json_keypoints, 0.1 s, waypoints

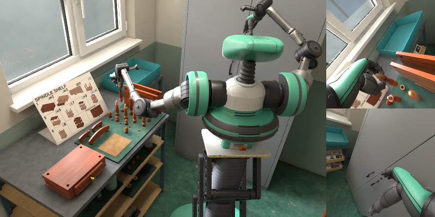R 556 -169 570, 0 0 -100, 100 0 0, 96, tips 15 -12 123, 21 106 124, 4 106 125, -13 107 122, -28 104 102. L 554 591 213, 6 2 -100, -91 -42 -7, 17, tips 16 -35 122, 24 -68 124, 4 -65 124, -10 -40 66, -22 -39 60. Base. Camera -993 400 1112, 82 -5 -57, -4 -100 3
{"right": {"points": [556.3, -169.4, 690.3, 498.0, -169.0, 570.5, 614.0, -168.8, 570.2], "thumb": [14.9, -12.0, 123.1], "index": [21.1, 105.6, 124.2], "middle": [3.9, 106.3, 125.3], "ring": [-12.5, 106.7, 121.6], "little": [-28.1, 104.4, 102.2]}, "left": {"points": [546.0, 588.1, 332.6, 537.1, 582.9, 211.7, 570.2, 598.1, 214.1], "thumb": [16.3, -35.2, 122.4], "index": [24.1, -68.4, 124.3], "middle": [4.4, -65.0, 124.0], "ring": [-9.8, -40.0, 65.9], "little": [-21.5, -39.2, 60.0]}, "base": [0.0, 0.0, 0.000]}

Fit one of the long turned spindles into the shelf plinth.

{"right": {"points": [555.5, -168.8, 690.0, 497.3, -168.9, 570.1, 613.3, -168.8, 569.9]}, "left": {"points": [530.7, 597.3, 348.0, 536.9, 597.5, 227.7, 555.8, 607.0, 230.5], "thumb": [16.8, -42.8, 119.9], "index": [23.0, -63.6, 123.2], "middle": [4.7, -62.5, 123.3], "ring": [-9.8, -40.1, 65.7], "little": [-21.8, -39.1, 59.3]}, "base": [-0.2, 0.2, -0.001]}
